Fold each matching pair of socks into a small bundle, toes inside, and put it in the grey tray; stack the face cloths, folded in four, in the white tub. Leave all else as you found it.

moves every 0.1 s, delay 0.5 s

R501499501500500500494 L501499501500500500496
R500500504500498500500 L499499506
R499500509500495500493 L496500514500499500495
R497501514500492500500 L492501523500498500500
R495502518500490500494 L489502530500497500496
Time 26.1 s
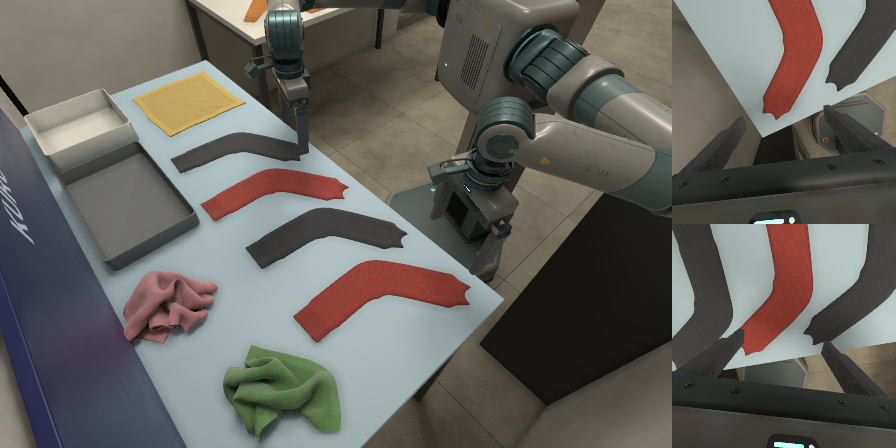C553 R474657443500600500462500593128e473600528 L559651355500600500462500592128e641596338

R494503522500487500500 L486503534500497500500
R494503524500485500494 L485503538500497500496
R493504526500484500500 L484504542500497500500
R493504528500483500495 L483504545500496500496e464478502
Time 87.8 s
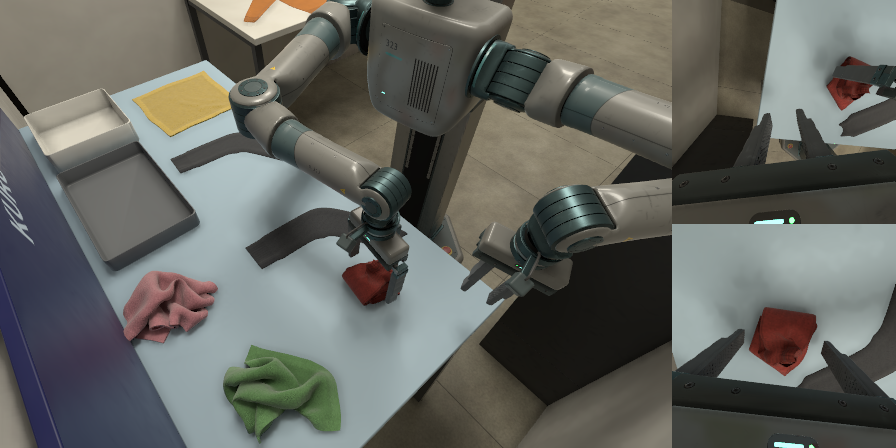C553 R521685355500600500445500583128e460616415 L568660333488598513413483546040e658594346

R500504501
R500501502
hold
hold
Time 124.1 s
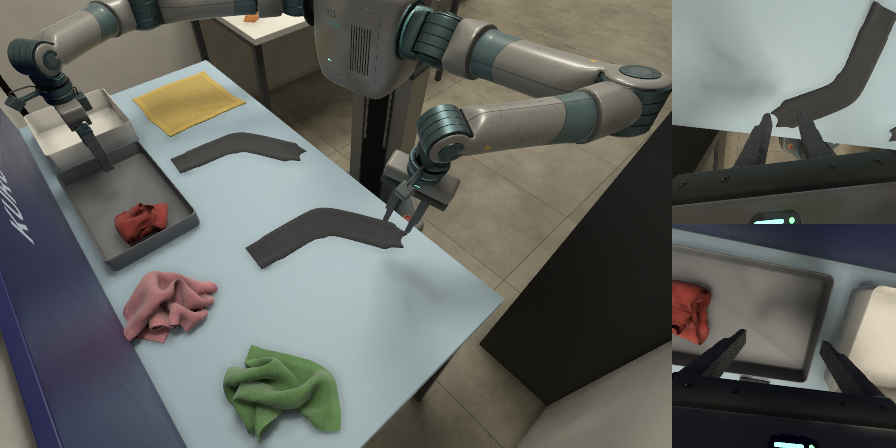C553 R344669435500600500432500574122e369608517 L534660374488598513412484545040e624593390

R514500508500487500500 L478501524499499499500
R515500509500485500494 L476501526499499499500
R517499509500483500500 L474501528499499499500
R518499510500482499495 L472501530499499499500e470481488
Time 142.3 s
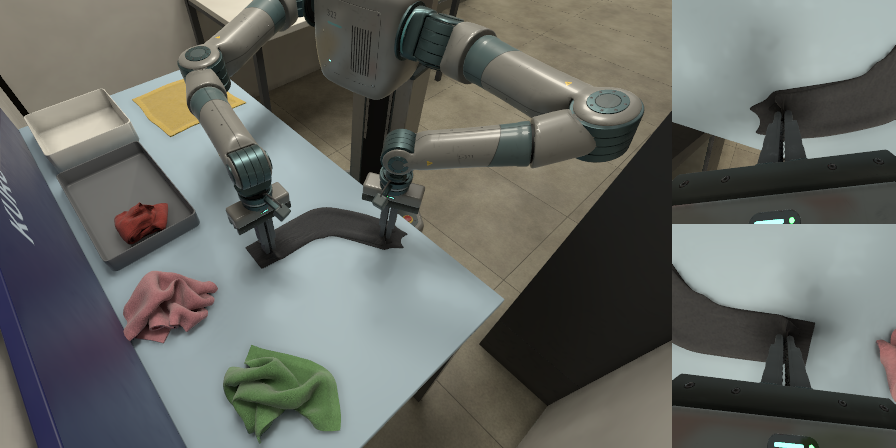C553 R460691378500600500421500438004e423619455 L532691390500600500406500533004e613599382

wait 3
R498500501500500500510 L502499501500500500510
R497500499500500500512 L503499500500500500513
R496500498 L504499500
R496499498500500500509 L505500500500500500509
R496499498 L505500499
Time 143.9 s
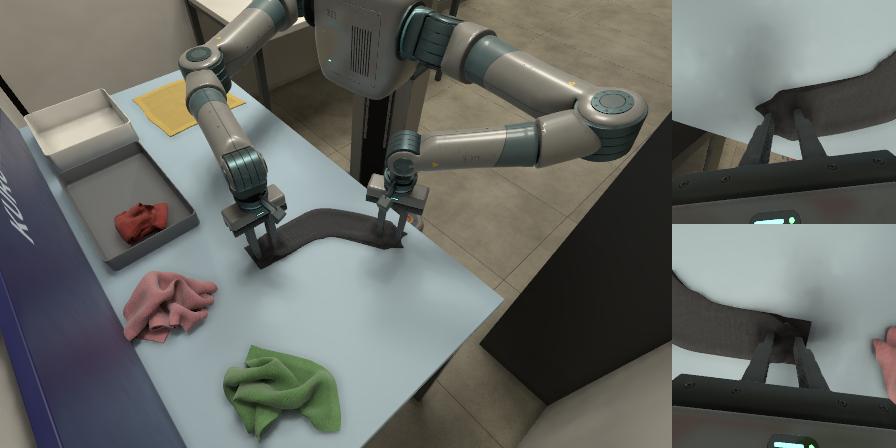C553 R458691377500600500421500438033e423620455 L534692389500600500406499533033e616600384

R501489502499500500503 L502490500
R501485502 L503485500
R501483503 L503483501499500500503
R501482503500500500500 L503482501
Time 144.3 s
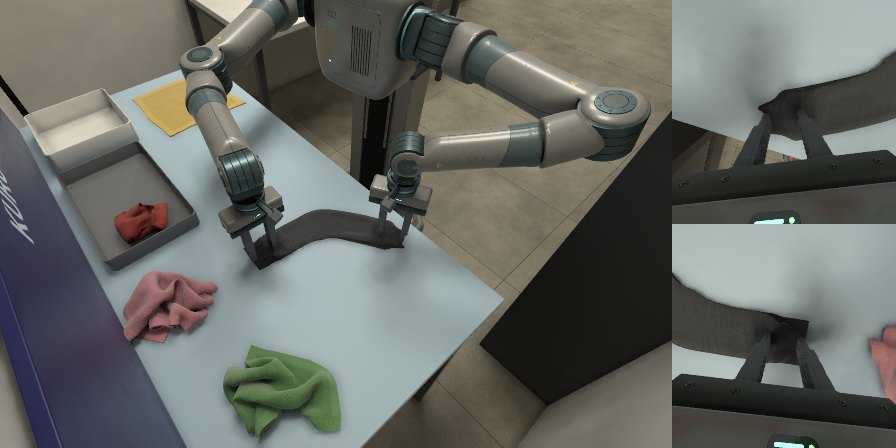C553 R456691376500600500421501438042e424620455 L536692389499600501406499533042e618601384

R502482503 L503482501
R502482503 L503482500
R502483503e502488499 L502483500
R501487502 L502487500
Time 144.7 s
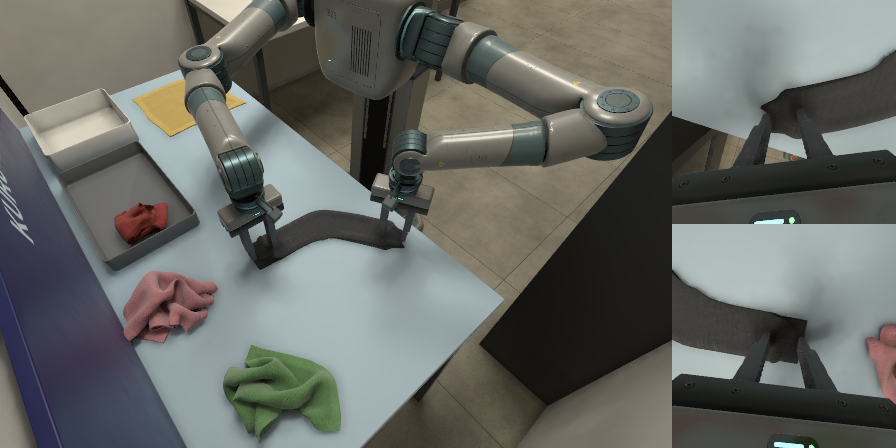C553 R457689376500600500422500438045e423618455 L537689388500600501406499533042e620601386

hold
hold
hold
hold
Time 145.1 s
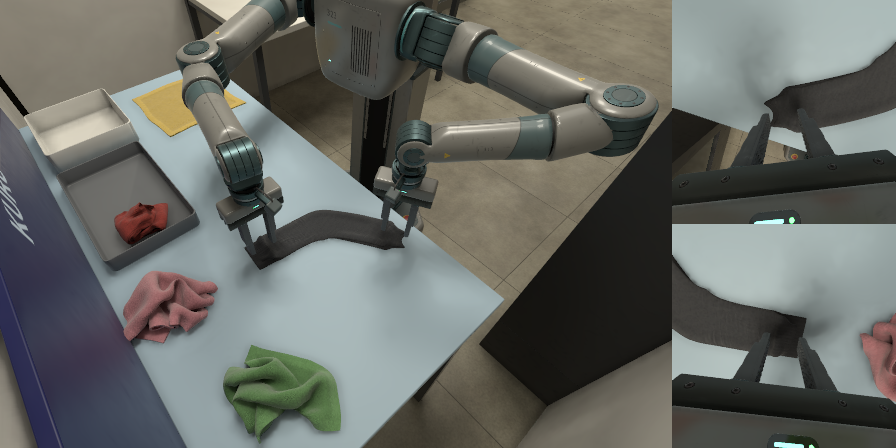C553 R457684376500600500421500438045e423615455 L538684388499600500406500533045e622600387

hold
hold
R500498502 L498499502
hold
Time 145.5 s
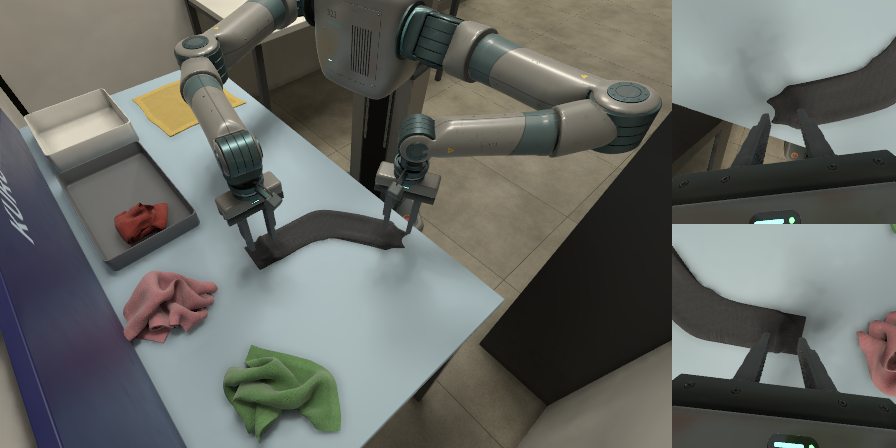C553 R457681376500600500422500438045e423613455 L538682388499600500406500533045e622599387

hold
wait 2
R498495505499500500507 L497502503
R495491509499501499513 L494506504500500500497
R492486513498501498500 L491510505
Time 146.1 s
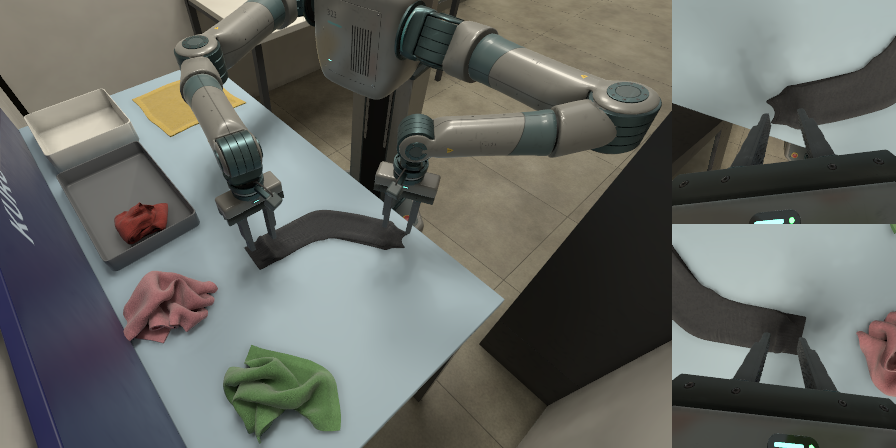C553 R457681376500600500422500438045e423613455 L538682388500600500406500533045e622599387

R489484516497501498506 L488513506501499501500
R487482518497501497500 L489515505
R487480519497501497506 L491516505
R487480520497501497500 L494516503
R486482521497502497505 L497516502
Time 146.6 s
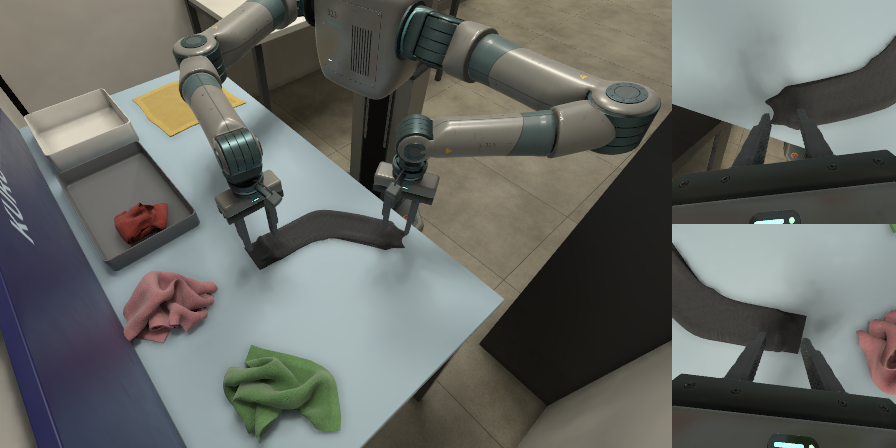C553 R457680378501600499421500438058e420612456 L537683389500600500406500533042e620599386

R486484523497502497500 L499513502
R487486525497502496506 L500511502
R488487528497503496500
R489488530497503496505 L500503502500500500490
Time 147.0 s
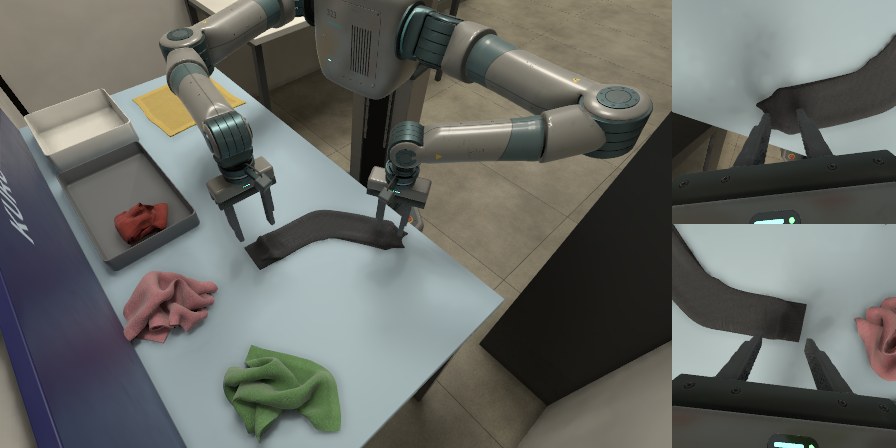C553 R453675382503600496421500439070e411610462 L534688390499600501405499532042e616600384

R490488533497504495500 L499502502
R490488535497505495506e468501532 L498502502500500500497
R491489537497505495500e469500533 L497502502
R492489539496506495505e469500535 L496502502500500500494
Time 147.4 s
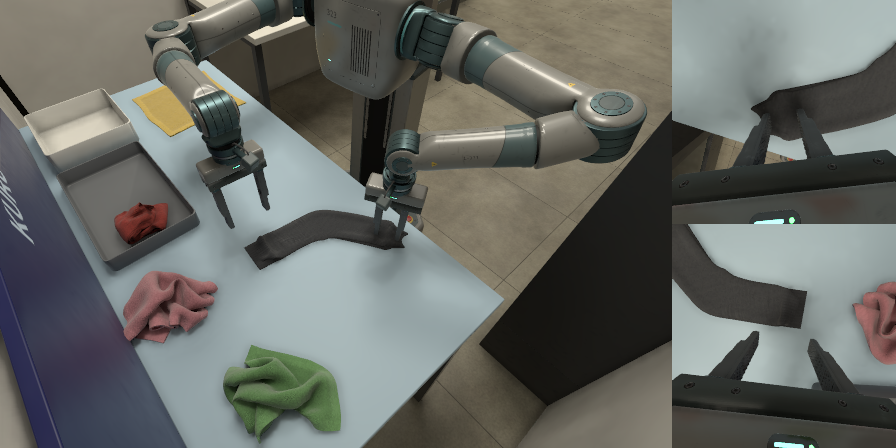C553 R449670389507599492419501441081e401610469 L533692390499600501405498532042e615601383

R493489541497506495500 L496502503
R493489542497506494506 L496502503500500500494
R493490541497506494500 L496502503
R494490541497506494505 L496502503500500500495
